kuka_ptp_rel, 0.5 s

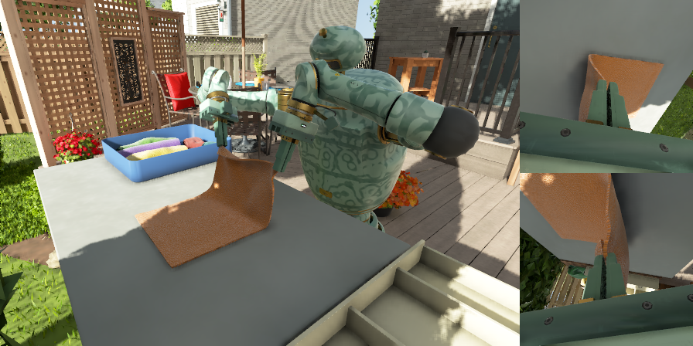R joints 106 51 -66 119 -109 82 128, 535 -106 970, 30 58 -76, -93 -1 -37, 3. L joints 122 40 -78 119 128 -117 28, 526 137 970, 37 -6 -93, 93 1 37, 2. Torso joints 150. Base. Camera 975 620 1232, -58 -72 -39, -78 62 1

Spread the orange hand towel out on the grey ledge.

R: PTP_REL {A1 -2.96, A2 0.76, A3 -4.76, A4 9.55, A5 -3.11, A6 5.11, A7 7.70}
R: GRIP(2.8)
L: PTP_REL {A1 -5.56, A2 2.40, A3 -3.06, A4 9.55, A5 2.04, A6 3.52, A7 4.67}
L: GRIP(0.0)
